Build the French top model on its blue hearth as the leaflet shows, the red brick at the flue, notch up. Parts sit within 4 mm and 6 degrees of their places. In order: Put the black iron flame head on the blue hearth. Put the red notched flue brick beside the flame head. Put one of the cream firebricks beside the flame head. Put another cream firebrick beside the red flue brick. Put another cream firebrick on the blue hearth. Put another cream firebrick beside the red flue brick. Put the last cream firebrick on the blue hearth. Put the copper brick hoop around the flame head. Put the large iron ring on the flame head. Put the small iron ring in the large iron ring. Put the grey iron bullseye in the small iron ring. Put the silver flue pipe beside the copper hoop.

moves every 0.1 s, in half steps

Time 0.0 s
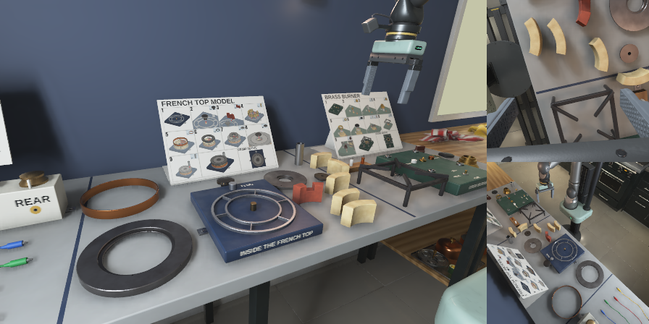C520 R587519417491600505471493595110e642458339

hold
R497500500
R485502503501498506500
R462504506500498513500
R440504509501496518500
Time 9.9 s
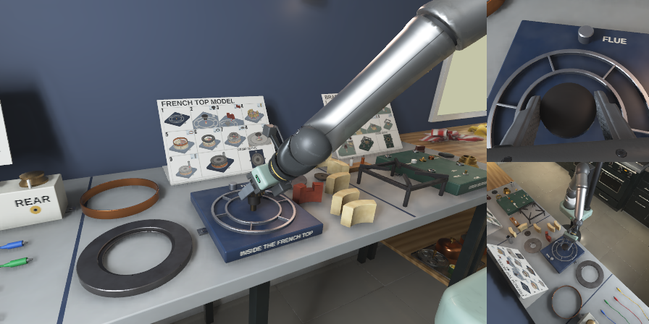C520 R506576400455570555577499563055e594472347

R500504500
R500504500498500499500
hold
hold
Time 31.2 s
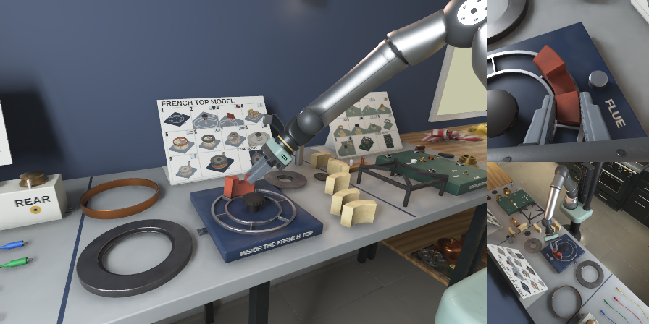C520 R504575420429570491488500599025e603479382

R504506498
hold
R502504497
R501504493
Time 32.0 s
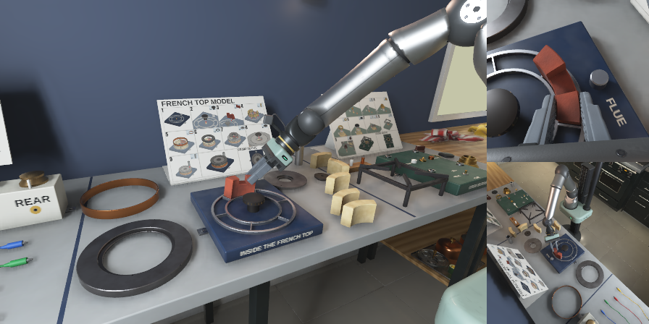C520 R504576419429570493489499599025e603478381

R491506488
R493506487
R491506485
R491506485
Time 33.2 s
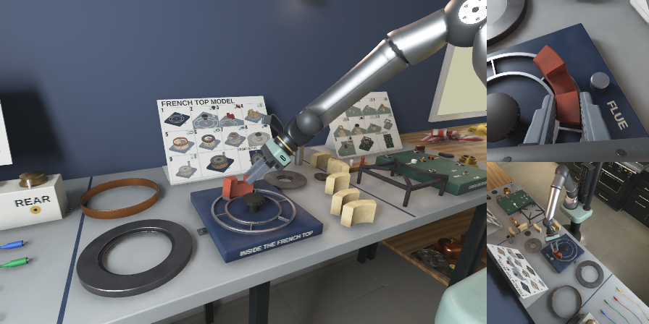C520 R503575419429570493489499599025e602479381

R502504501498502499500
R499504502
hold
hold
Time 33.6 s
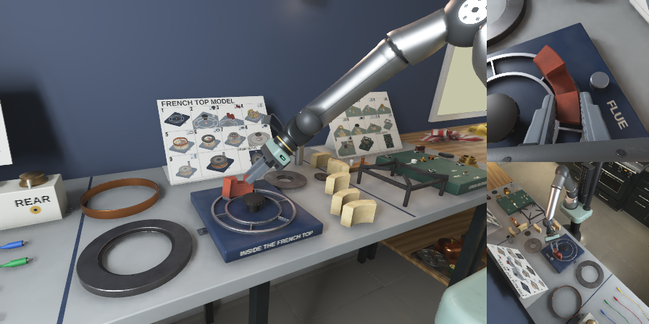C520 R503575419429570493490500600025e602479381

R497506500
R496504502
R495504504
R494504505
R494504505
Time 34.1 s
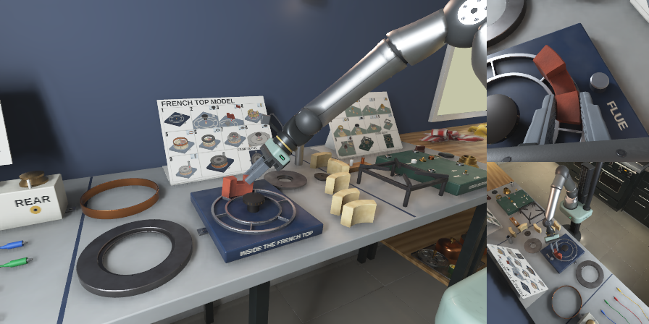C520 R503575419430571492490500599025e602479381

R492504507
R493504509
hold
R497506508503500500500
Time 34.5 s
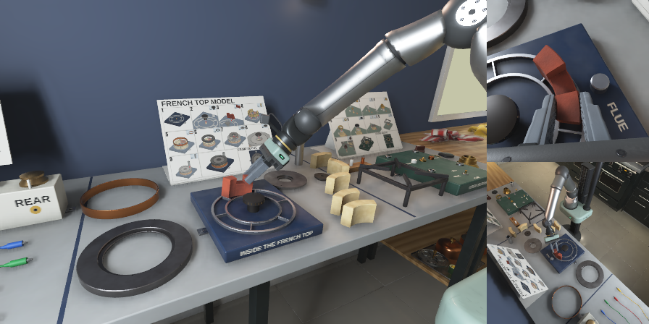C520 R502575419430571491489501599025e601479382

R498504506503496500500
R500504503503494500500
R501504498502492501500
R502504497502494501500
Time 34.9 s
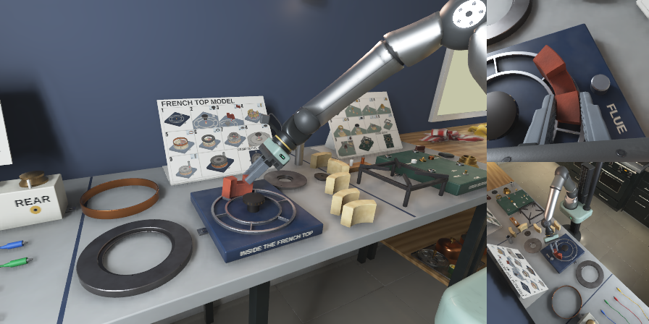C520 R503575419430570488483500599025e601480382

R502504497
hold
R501506498
hold
R502506501
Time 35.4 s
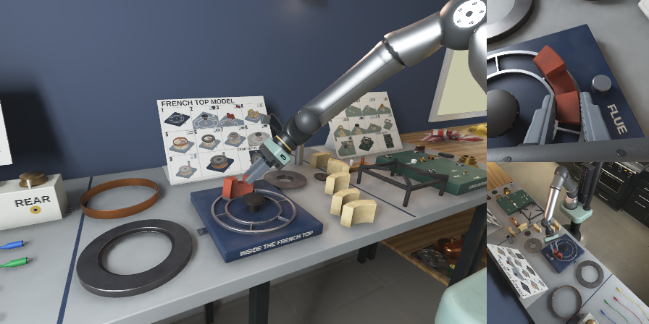C520 R503575419430570488483499598025e602480383

R502506504
hold
R502504507
R504504508
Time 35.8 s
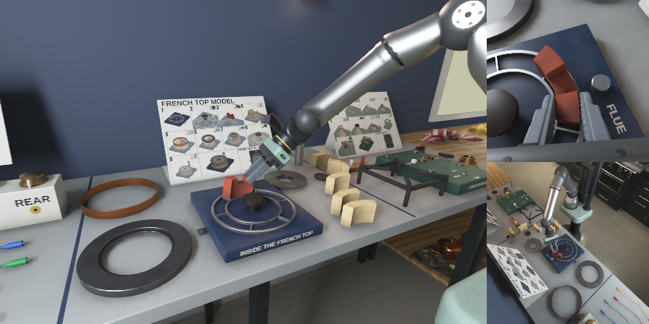C520 R503575420430570487482500598025e601480383

R505506506
R507506508
R507504508
R508506509
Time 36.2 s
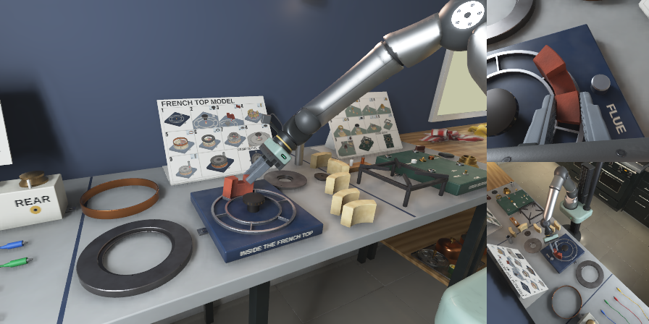C520 R503575420429570487482500598025e602480383

R511506511
R513504510
R511506511
R509506512
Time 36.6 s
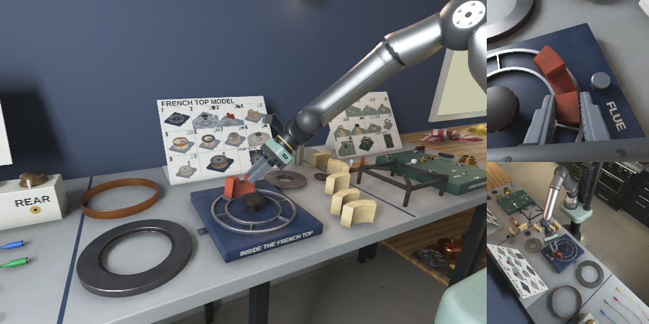C520 R504575420429569486482501598025e602480384

R510504510
R508504509
R505506506
R502506504
R500504503
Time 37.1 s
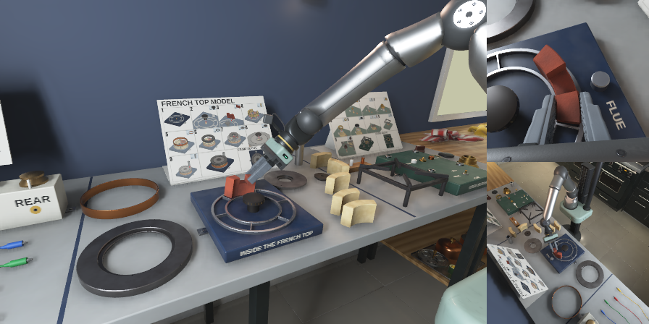C520 R504575420429569487482501598025e602480383

R502504501
R500504500
hold
R500506500
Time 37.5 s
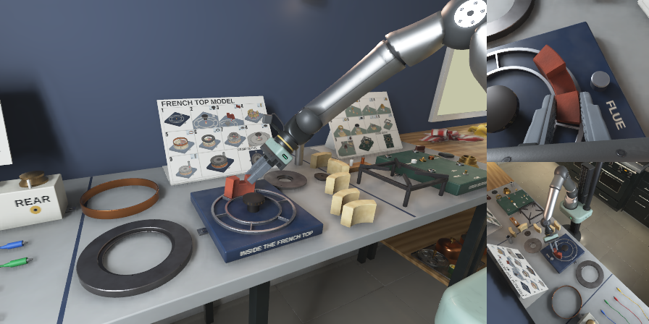C520 R504575420430570488483500598025e602480383

hold
R503504500
R504504498
R502504497
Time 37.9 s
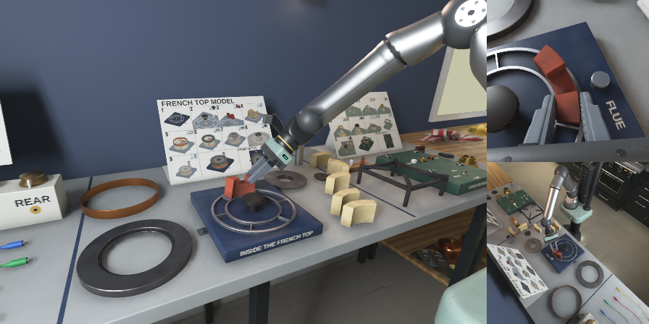C520 R504575420430570488483499599025e602479383

R504506495
R506506495
R506506492
R506506489
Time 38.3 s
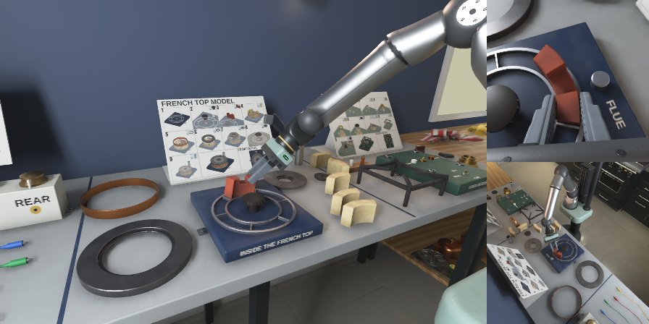C520 R504575419429570489484498599025e603479383

hold
R504506488
R503506490495498496500
R502506491495502496500
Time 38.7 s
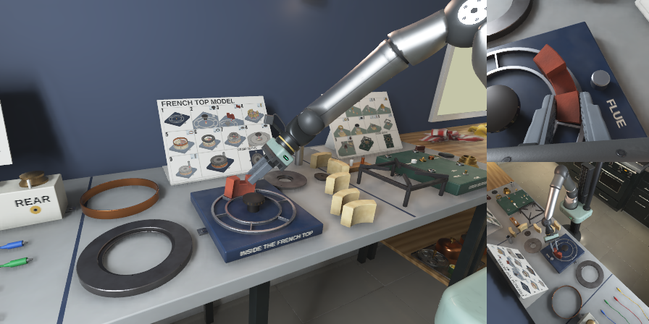C520 R505575419429570490484498599025e603479382

R499506494497504498500
R497506498497506498500
R497504500496506499500
R496504502497506500500
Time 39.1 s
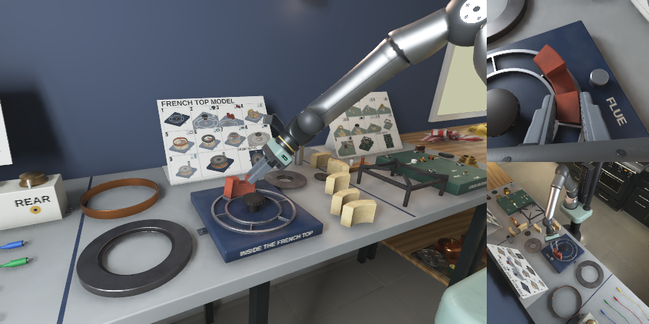C520 R504576419430571493489499599025e603478381

hold
R499504502
hold
R498504499
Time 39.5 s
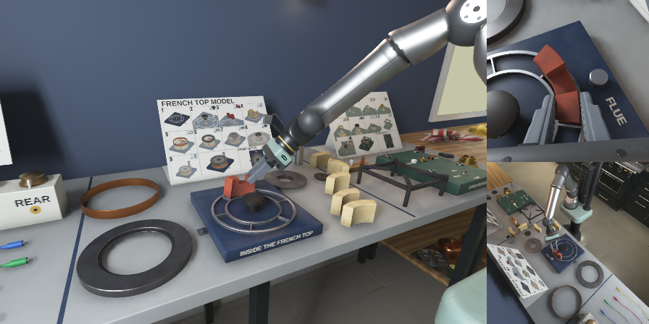C520 R504576419429571493490500600025e603478381

R497504498
R495504496
R496504495
R495504494
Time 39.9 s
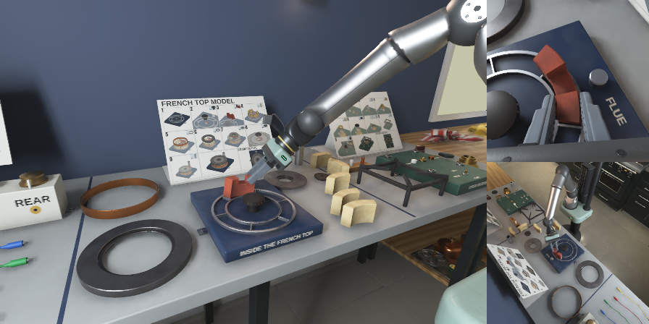C520 R504576419430571494491499600025e603478381

R492504494
R492504491
R490504490
R490504490
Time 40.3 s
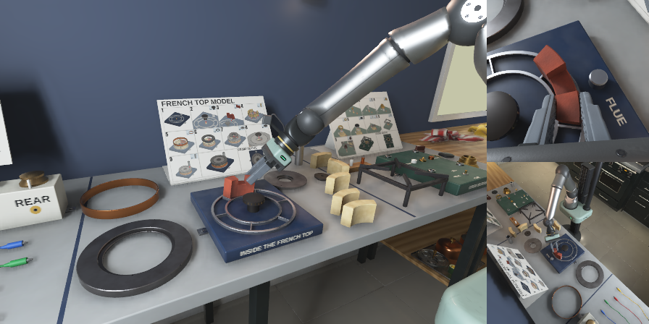C520 R504576419430571495491499600025e602478380

R487504490
hold
R491504493
R495504494499500502500
R496504495499502502500
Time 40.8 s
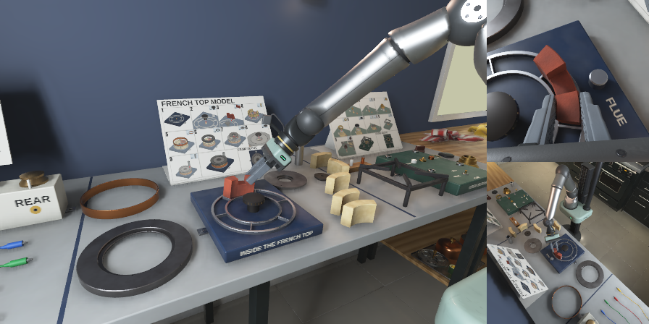C520 R504576419430571495492499600025e602478380

R500504497
R501504498
R502504501497502500500
R502506501497502500500
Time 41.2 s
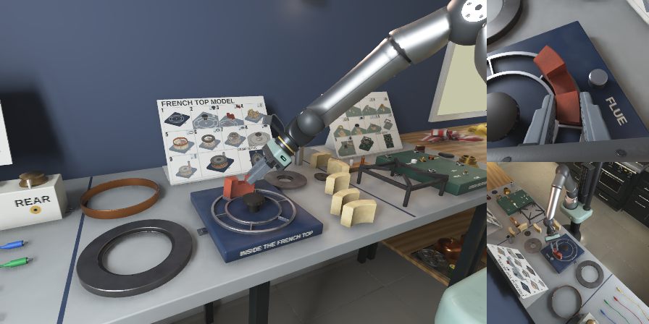C520 R504576419429571495493499600025e603478380

hold
hold
R500504500
R499504502
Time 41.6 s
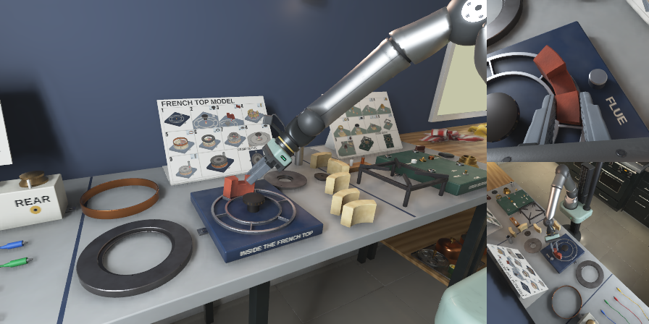C520 R504576419429570495493500600025e603478381

R498506503
R496504502500500500500
R495504504
R494504505
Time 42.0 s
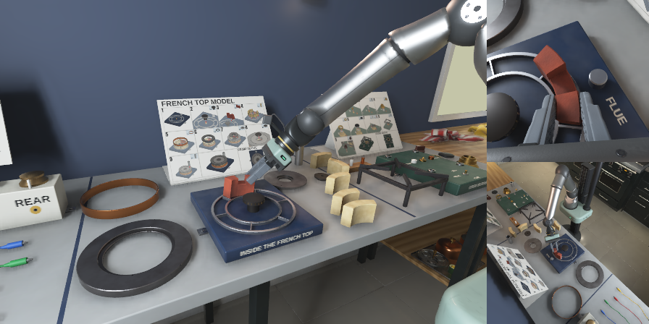C520 R504576419429571494492500600025e603478381

R491504505
R489504507
hold
hold
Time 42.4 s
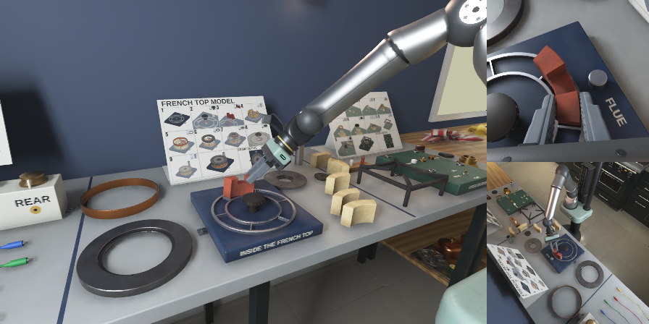C520 R504575420430571494492501600025e602479381

R491504505503502500500
R491502505502502497500
R491500505504502495500
R492500504
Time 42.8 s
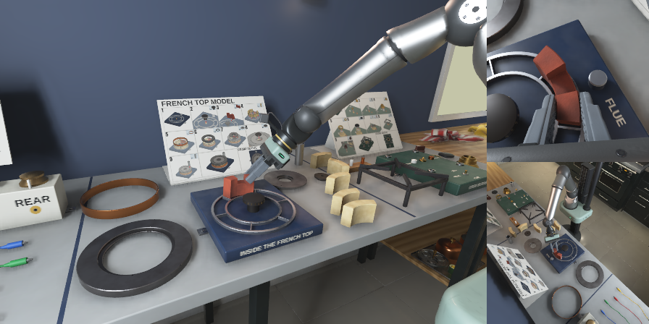C520 R503575420432573494491500600025e601479379

R492500504504502498500
R492498504502502497500
R494496505502502497500
R495496504
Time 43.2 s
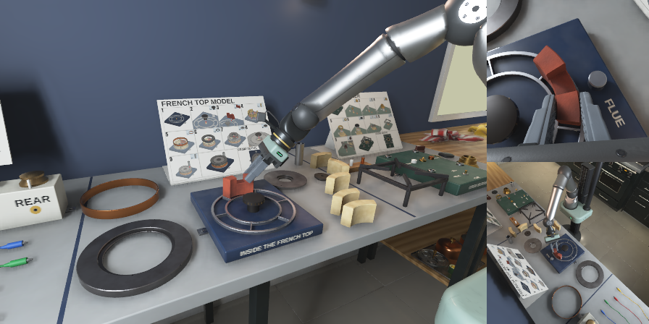C520 R503575420434575494491500600025e599478378

R495496504502500497500
R496496502
hold
R499498502
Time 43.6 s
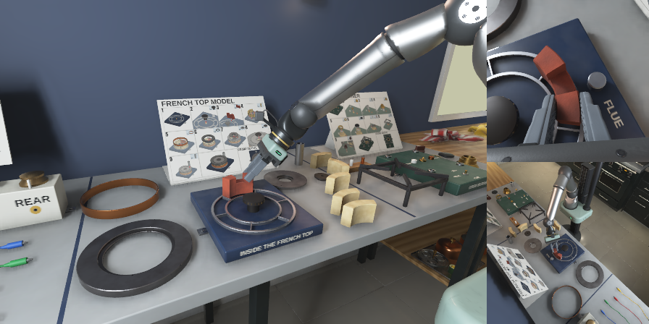C520 R502574420436576494491499600025e599478377

hold
hold
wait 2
R501496498
R502494497
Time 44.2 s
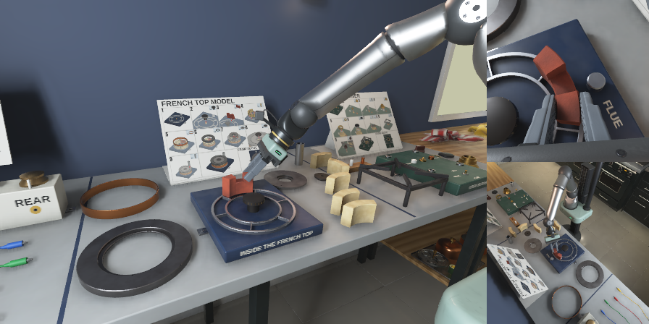C520 R502574420436576495491499600025e599478377

R505498496
R504504498
R501508498
R501510498
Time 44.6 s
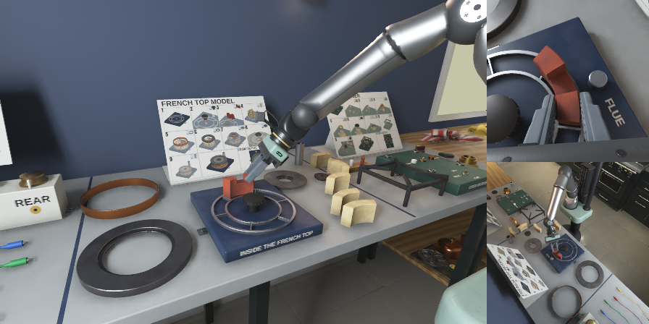C520 R503575419435576495491499600025e599478377

R501510498
R500510500
hold
hold
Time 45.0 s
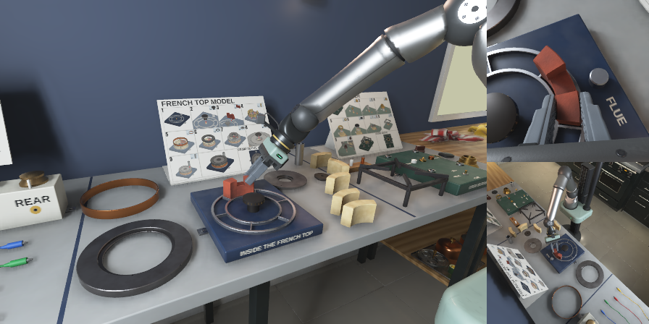C520 R503576419436576495491499600025e599478377

R500502500500500500513
hold
hold
hold
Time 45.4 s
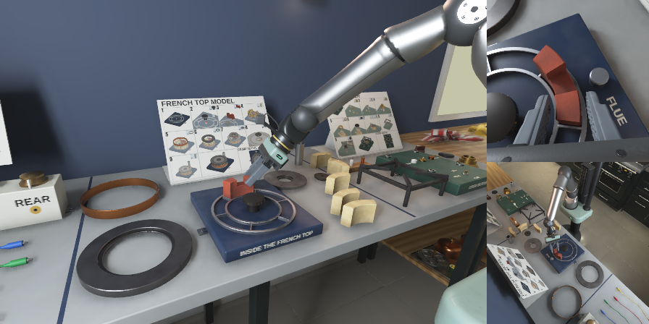C520 R503576419436576495491499600038e599479377

R500484500
R503454500501500498500
R525440497502498491500
R563448491502494481500
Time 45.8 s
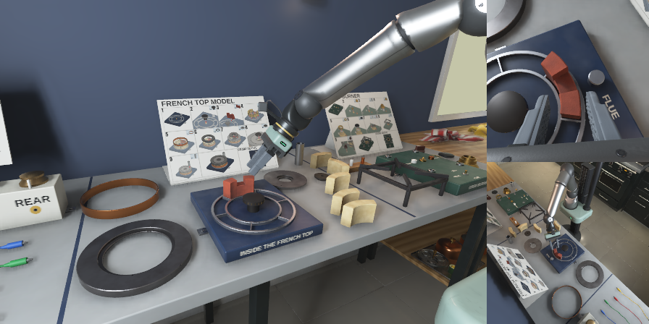C520 R507567419439579495490498599038e601475373

R594470490502492471503
R611494487504490465500
R615510488504490462504
R618512488504490462500
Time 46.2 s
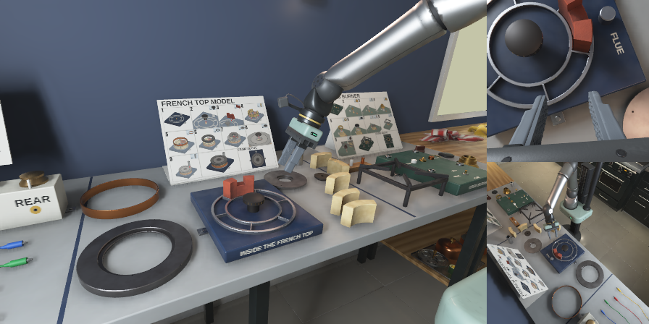C520 R532565416461592494483499598044e609468364

R618512488505488464500
R618510488508488463500
R614510487507490465503
R608510488506490466500
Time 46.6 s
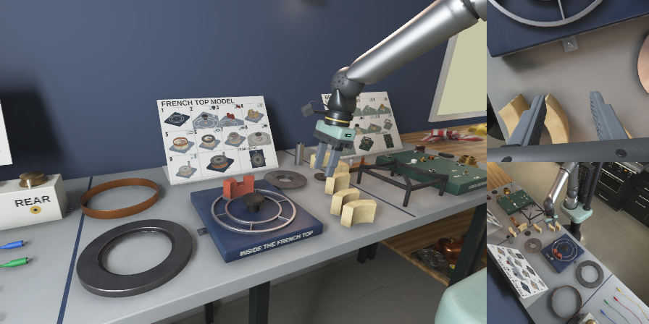C520 R554567414484599497475499597047e616464358

R589508493506490472500
R565506495506494479500
R538504497503496487500
R514502498501498493500
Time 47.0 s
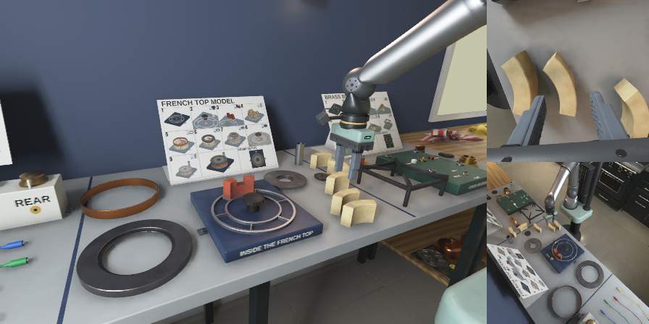C520 R569568413499600500470499596047e620463355

hold
hold
R513524503
R524550506
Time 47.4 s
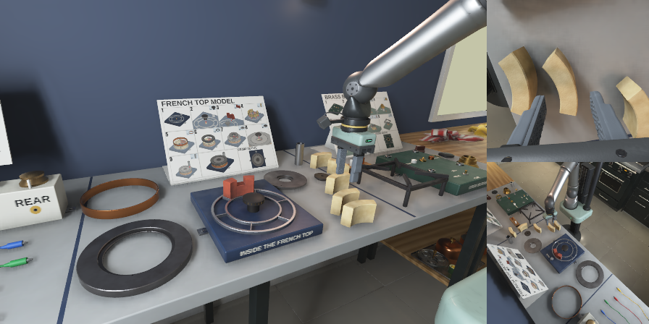C520 R570571413500600500470500595047e620463355

R528566506
R524568506
R515556504500502500500
R504538501
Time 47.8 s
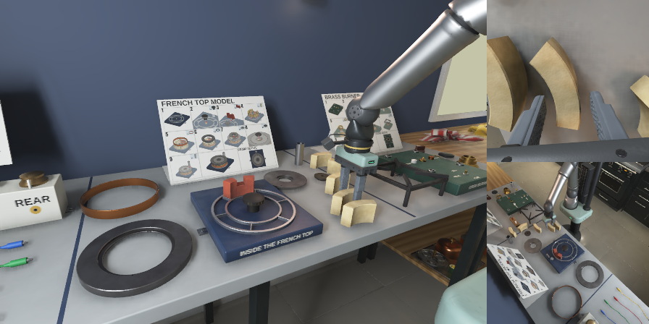C520 R575586414501600500471500596047e615465360

R501518498
R500506500
hold
R500500500500500500466
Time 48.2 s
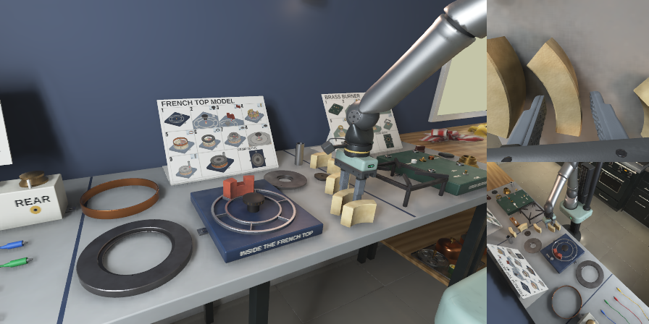C520 R575587414501600500471500596047e613466361

R500498500
hold
hold
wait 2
R500470500
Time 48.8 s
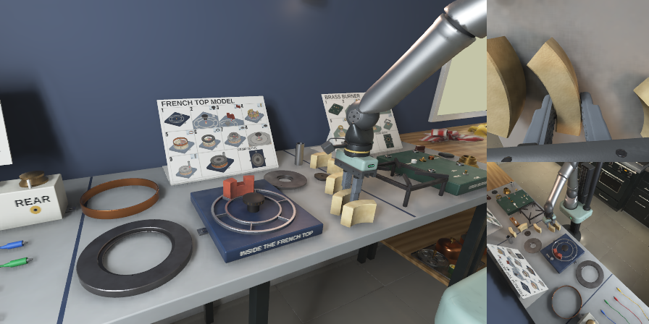C520 R575587414501600500471500596026e613466361

R498438499500498500500
R494418495502492501500
R488414493500484500500
R480438490500474500500
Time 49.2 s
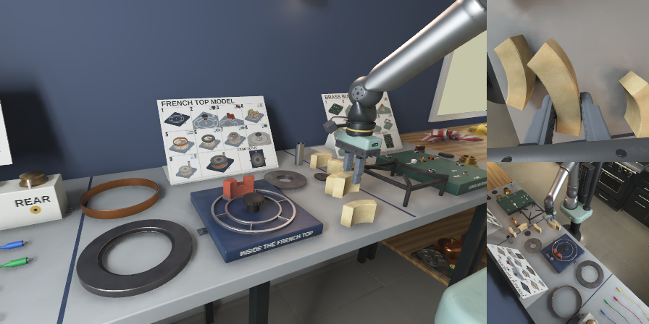C520 R574571413500600501465500594026e622462355

R474472488499466502500
R472492484498464499500
R474498485500464500500
R474502485499464502500
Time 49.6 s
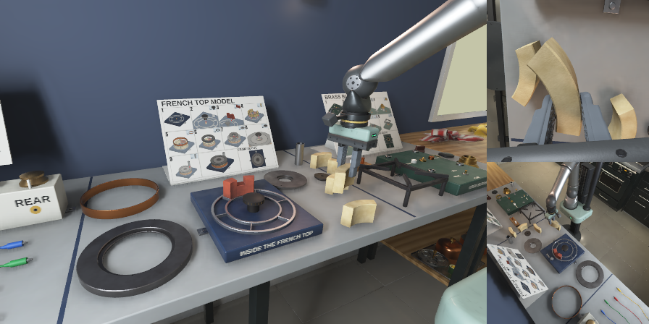C520 R568567410500600501441500581026e622462354

R474502485499464502500
R472500484500464500500
R472500484500464500500
R474500485500464500500
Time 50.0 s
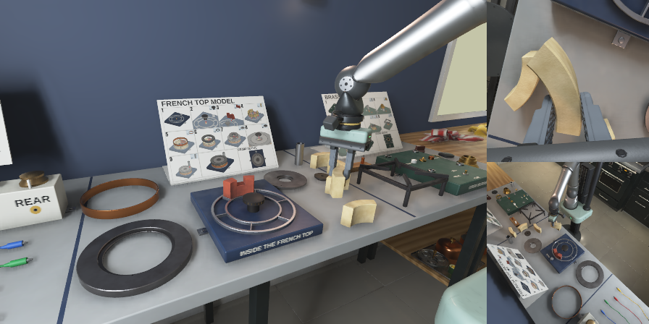C520 R562568406500600500421500561026e620463354

R474500485499464502500
R472500484499464502500
R474500485500464500500
R474500485500464500500
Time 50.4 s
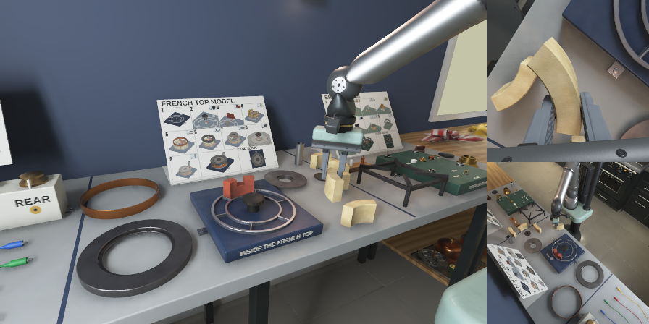C520 R556568403500600500407500536026e617463355

R472500484500464500500
R472500484500464500500
R475500483499464502500
R474500485499464502500
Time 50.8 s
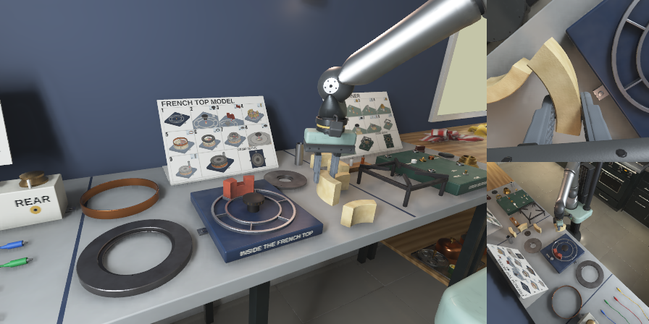C520 R551568400500600500401500512026e615464355

R474500485500464500500
R474500485500464500500
R474500485500464500500
R474502485500464500500
